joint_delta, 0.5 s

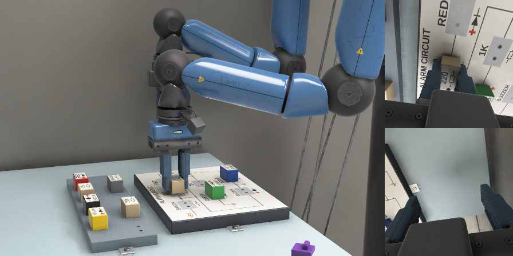R joints -5 -5 122 0 -114 5, 392 -190 920, 5 0 -100, 0 -100 0, 94. L joints -23 3 99 0 -102 -62, 423 69 845, 0 0 -100, -100 -9 0, 25. Torso joints 733. Camera 632 1139 1197, -22 -95 -22, -97 22 0

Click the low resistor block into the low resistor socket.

R501504496500498499500 L501501474500523499476 T499
